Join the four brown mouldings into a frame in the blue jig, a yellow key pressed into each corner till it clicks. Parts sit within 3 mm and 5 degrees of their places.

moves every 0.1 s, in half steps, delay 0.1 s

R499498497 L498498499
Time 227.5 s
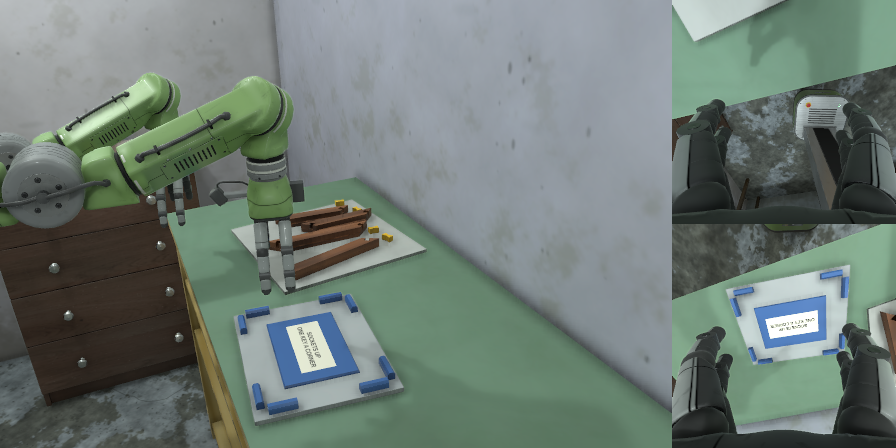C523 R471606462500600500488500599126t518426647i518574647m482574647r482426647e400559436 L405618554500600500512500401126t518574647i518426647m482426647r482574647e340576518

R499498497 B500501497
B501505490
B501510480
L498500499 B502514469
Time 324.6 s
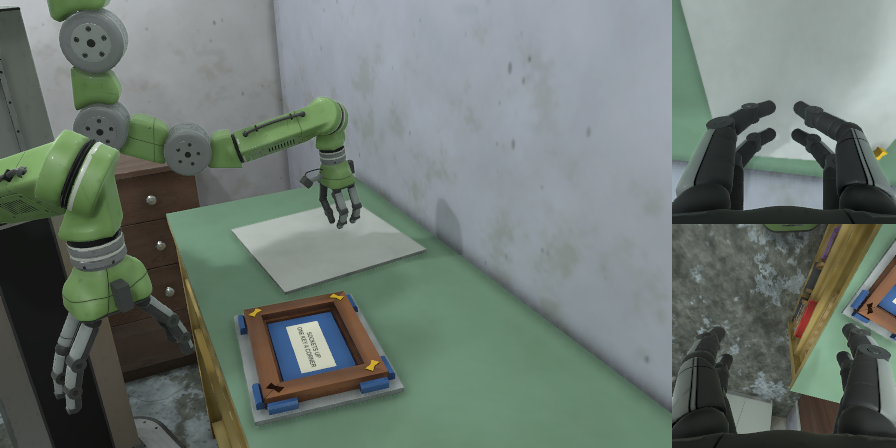C523 R430606399500600500573500569126t518426647i518574647m482574647r482426647e366556440 L498638575509599505449500586019t518518647i518483647m482483647r482517646e417584552

L506498611504518495500
L504498611504518495500
L502498612503518497500
L501498614503518497500
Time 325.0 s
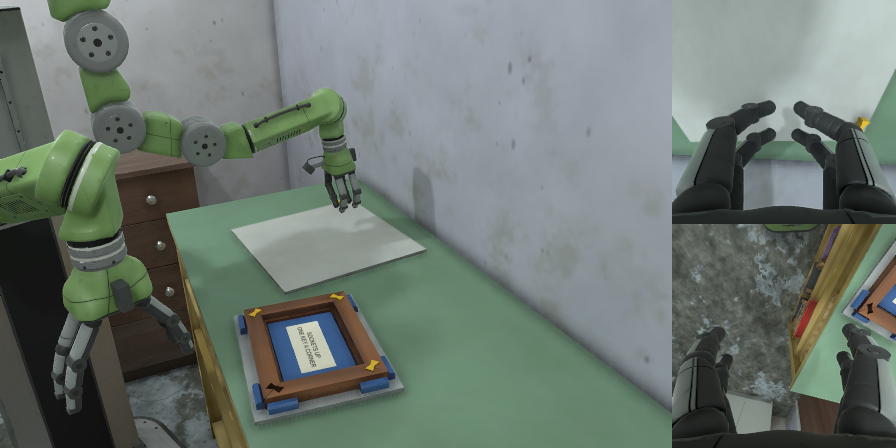C523 R430606399500600500573500569126t518426647i518574647m482574647r482426647e366556440 L500638598512599505460500592019t518518647i518483647m482483647r482517646e422583561

L500500611504518495500
L498506604502516494500
L495514593501514496500
L497518575503512497500
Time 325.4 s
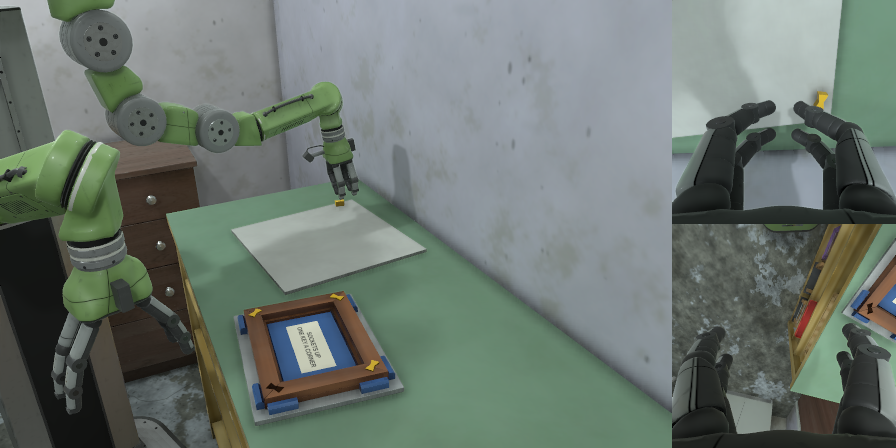C523 R430606399500600500573500569126t518426647i518574647m482574647r482426647e366556440 L500639621515599504472501596019t518518647i518483647m482483647r482517646e426579573

L498520558503510497500
L498518537
L498514520501502498500
L496508507
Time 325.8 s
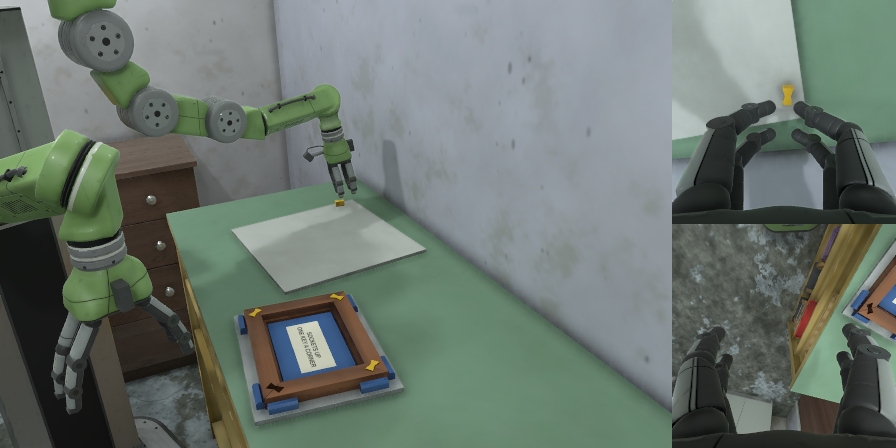C523 R430606399500600500573500569126t518426647i518574647m482574647r482426647e366556440 L500643633516599504478500598019t518518647i518483647m482483647r482517646e429576581

hold
hold
hold
L498498499
hold
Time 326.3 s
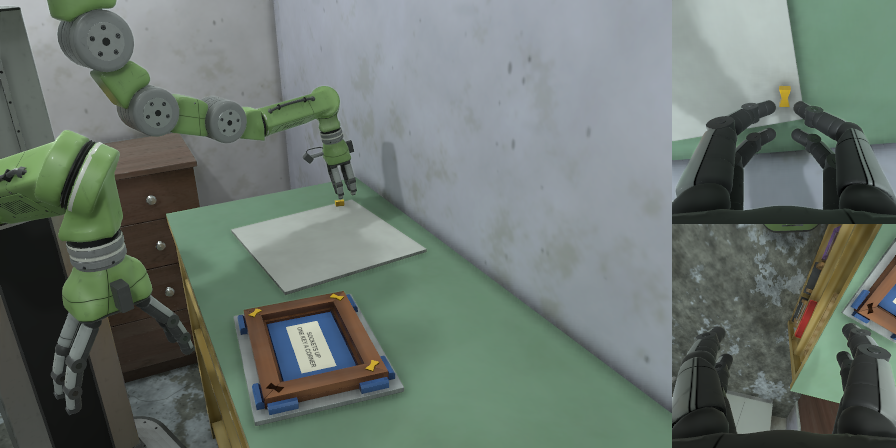C523 R430606399500600500573500569126t518426647i518574647m482574647r482426647e366556440 L500644633517599504478500598019t518518647i518483647m482483647r482517646e429576582

hold
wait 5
L496506499e502488501
L496516501
L496520501
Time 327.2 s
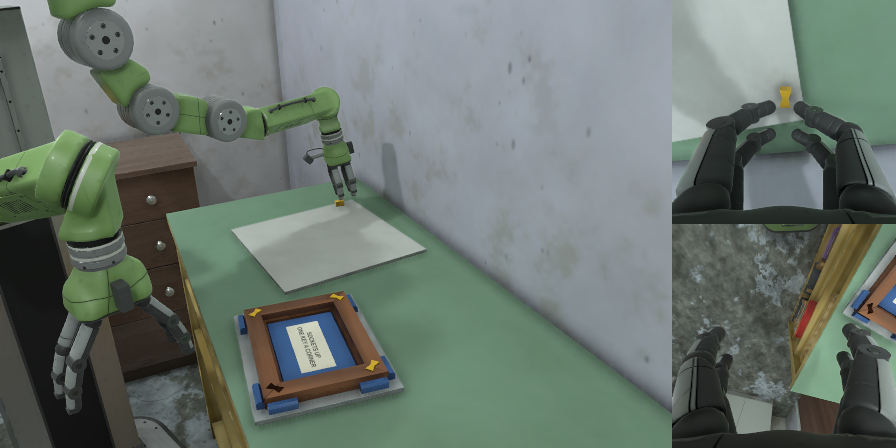C523 R430606399500600500573500569126t518426647i518574647m482574647r482426647e366556440 L500646633517599504478500598019t518518647i518483647m482483647r482517646e429575582

L496522501t500497500i500503500m500503500r500498500
L498514499t500495500i500505500m500505500r500495500
L498508499t500495500i500505500m500505500
L498504499t500495500i500505500m500505500r500495500
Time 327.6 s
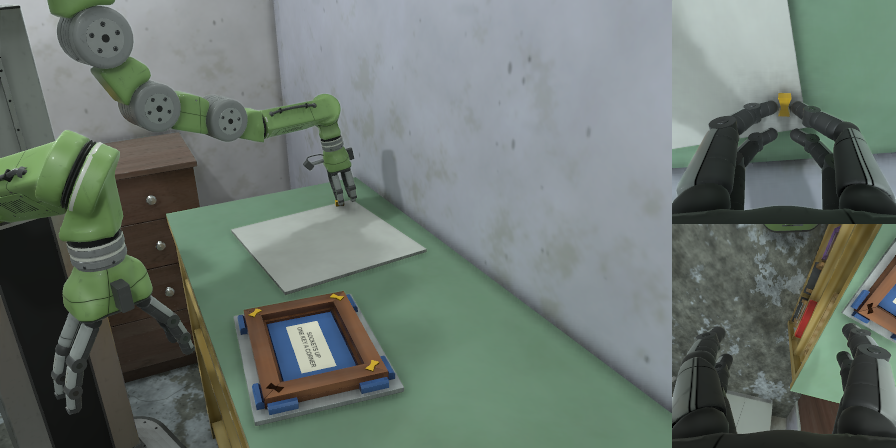C523 R430606399500600500573500569126t518426647i518574647m482574647r482426647e366556440 L500649633517599504478500598013t518514647i518486647m482486647r482515646e430576582

Lt500495500i500505500m500505500r500495500
Lt500495500i500505500m500505500r500495500
Lt500500499i500501500m500505500r500495500
Lt500500499i500500499m500505500r500495500
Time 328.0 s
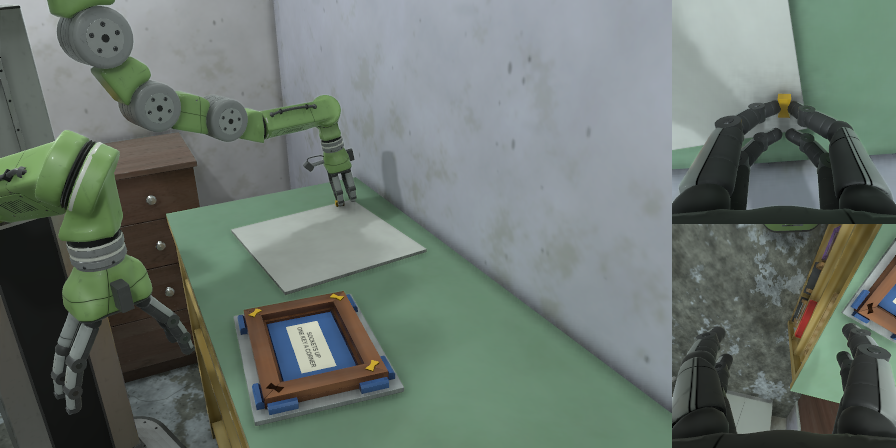C523 R430606399500600500573500569126t518426647i518574647m482574647r482426647e366556440 L500650633517599504478500598005t518510647i518489647m482491647r482509647e430576582

Lt500493497i500509496m500507497r500494497
Lt500481492i500525487m500522487r500478487
Lt500472484i500538475m500535474r500466475
L496496501t500470481i500542470m500538470r500462471
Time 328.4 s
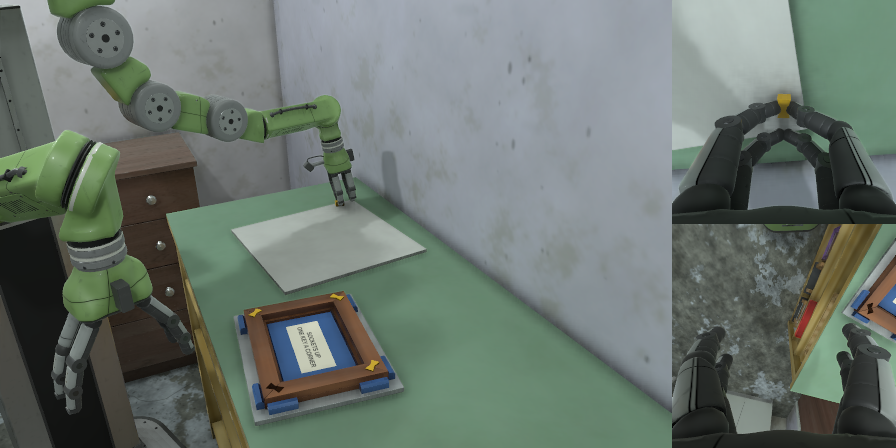C523 R430606399500600500573500569126t518426647i518574647m482574647r482426647e366556440 L500650633517599504478500598002t518508646i518490646m482495646r482506645e430576582

L496490501m500537471r500463472
L496484499
L498476499r500464473
L499468497501502498500t500472482
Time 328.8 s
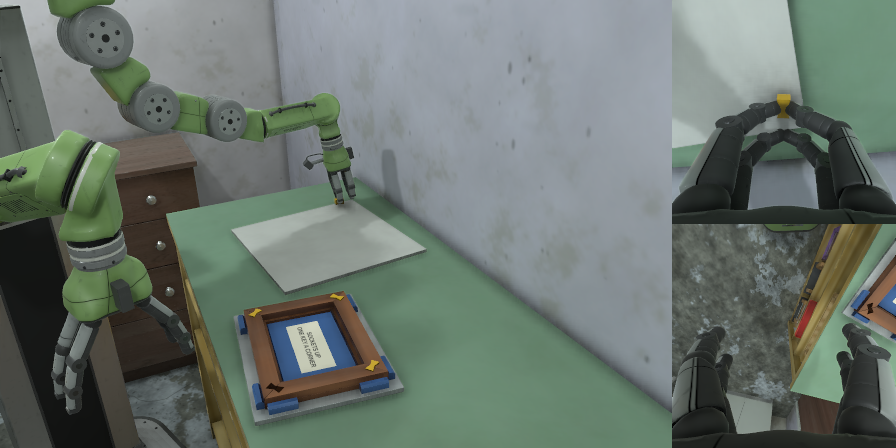C523 R430606399500600500573500569126t518426647i518574647m482574647r482426647e366556440 L499648633517599504478500598001t518507646i518491646m482496645r482505645e429576582

L497464482
L496464459500504500500
L496464436500506500500
L496468415500510500500
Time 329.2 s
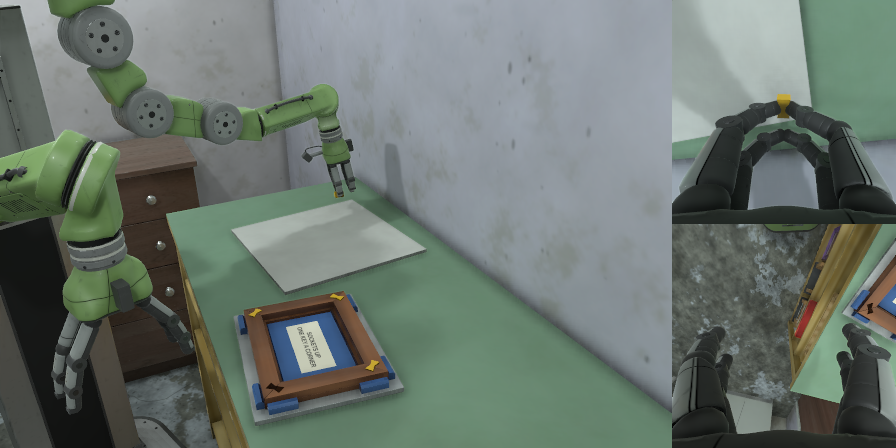C523 R430606399500600500573500569126t518426647i518574647m482574647r482426647e366556440 L499640625518598504481500598001t518507646i518491646m482496645r482505645e426577576

L495480398499512502500
L496492389499512502500
L495500385497512501500
L493500384498512499500
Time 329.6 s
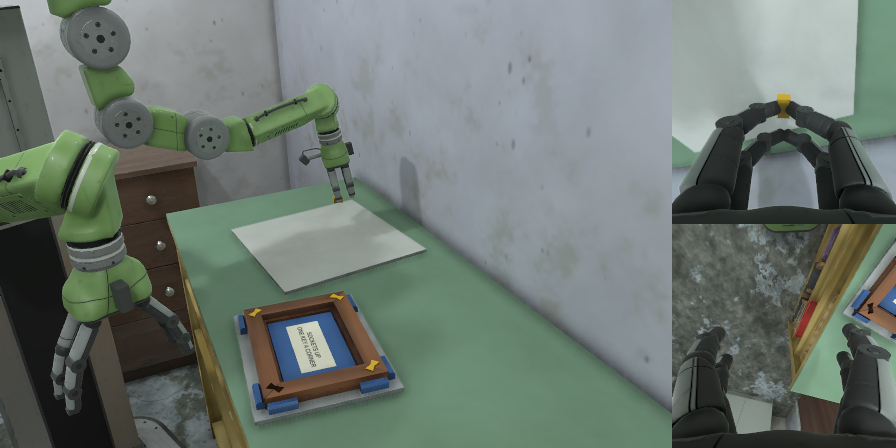C523 R430606399500600500573500569126t518426647i518574647m482574647r482426647e366556440 L499638606517598503488499599001t518507646i518491646m482496645r482505645e422581567

L493500384498512499500
L491500384497512501500
L491500384497514501500
L491500384498514499500
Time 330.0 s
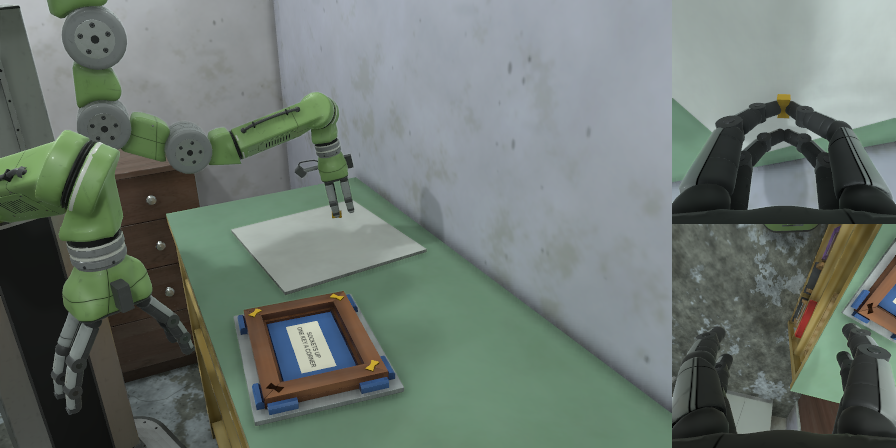C523 R430606399500600500573500569126t518426647i518574647m482574647r482426647e366556440 L498638578518598501498499600001t518507646i518491646m482496645r482505645e414585554

Re503498499 L490500383500512500500e478514464
L489498385500512500500
L487500384497512501500
L488498387497512501500
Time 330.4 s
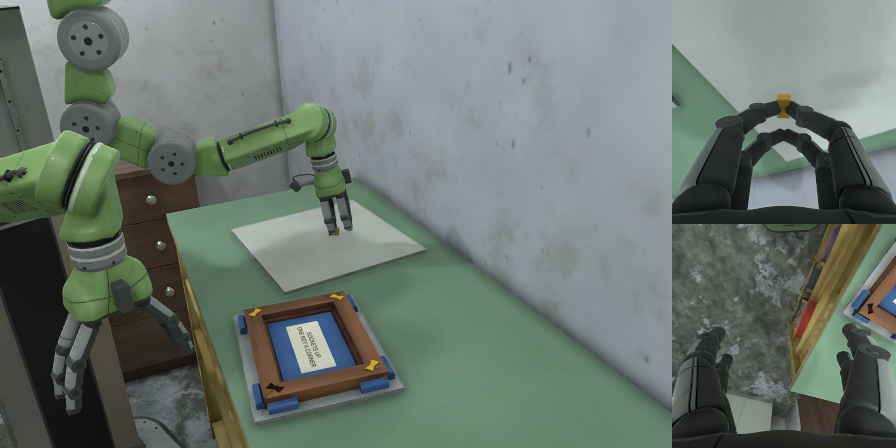C523 R430606399500600500573500569126t518426647i518574647m482574647r482426647e366556440 L496638557518598500506499600001t518507646i518491646m482496645r482505645e410587548

L488498387498514499500
L487500384498514499500
L484498386498512499500
L483498385498512499500
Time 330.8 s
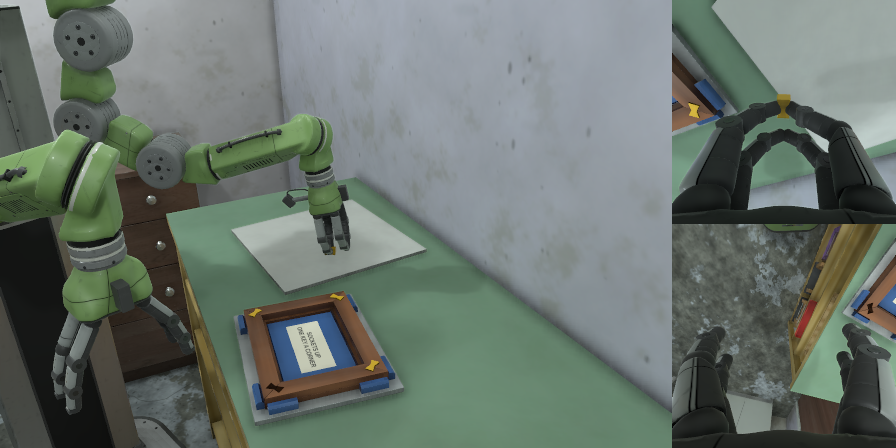C523 R430606399500600500573500569126t518426647i518574647m482574647r482426647e366556440 L494638532518598498515499599001t518507646i518491646m482496645r482505645e407587542

L483498385497512501500
L484498388497512501500
L484498388498514499500
L482498387498514499500
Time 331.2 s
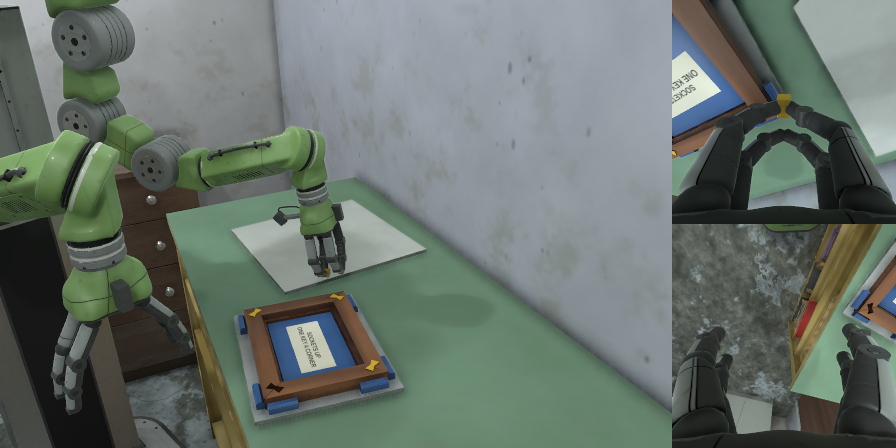C523 R430606399500600500573500569126t518426647i518574647m482574647r482426647e366556440 L491638508517598497524499597001t518507646i518491646m482496645r482505645e408586536

L480498386498512499500
L480498386498512499500
L479498388500512500500
L479498388500512500500
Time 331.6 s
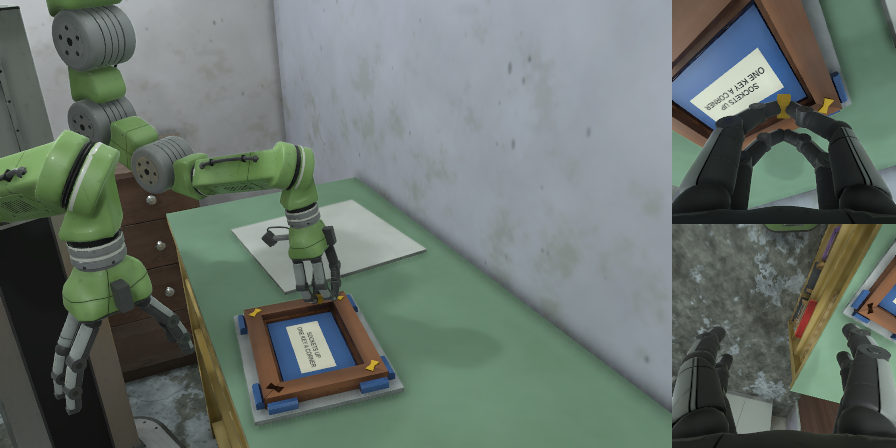C523 R430606399500600500573500569126t518426647i518574647m482574647r482426647e366556440 L487638481517598495533499594001t518507646i518491646m482496645r482505645e412583526

L478496388497512501500
L476498387497514501500
L476498387498512499500
L477498390498512499500
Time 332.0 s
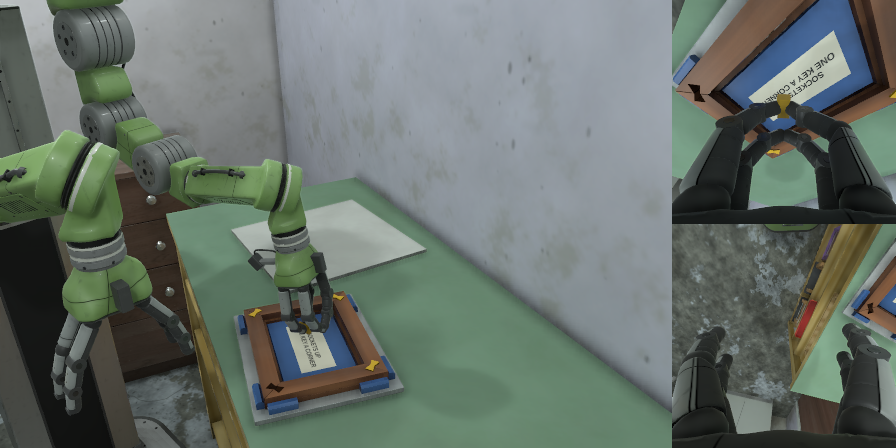C523 R430606399500600500573500569126t518426647i518574647m482574647r482426647e366556440 L483638459516599494541499591001t518507646i518491646m482496645r482505645e415580517

L476496398498512499500
L477496408498510499500
L482502427498508499500
L485508443498508499500
